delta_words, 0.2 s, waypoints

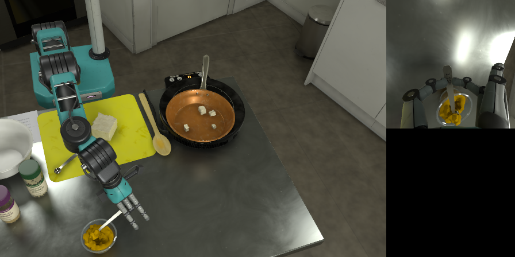R -105 1023 513, 31 94 -14, 59 -30 -75, 6, tips 0 -13 108, 19 77 116, 0 8 109, -19 80 114. Camera 2001, 7 78 62, 100 -9 0

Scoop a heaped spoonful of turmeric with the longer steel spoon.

R left 5 down 5 away 10 ccw 6 tipleft 6 close 6t500502499i500503497m500498498r500501499
